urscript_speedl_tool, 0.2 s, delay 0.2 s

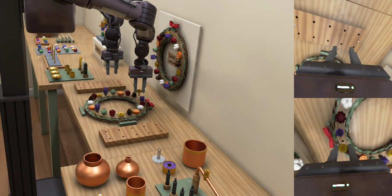R 3 585 1439, 0 100 0, -97 0 -26, 30. L -153 563 1624, 0 100 0, 84 0 54, 38. Base. Camera 664, 3 40 92, 100 -7 0

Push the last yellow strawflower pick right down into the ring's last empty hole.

speedl(in_tool([0.004, -0.001, 0.000, 0.00, 0.00, 0.00]), a=5) # right
rq_move(255) # right
speedl(in_tool([-0.004, -0.001, 0.000, 0.00, 0.00, 0.00]), a=5) # left
rq_move(167) # left
set_base([0.000, 0.000, 0.00])
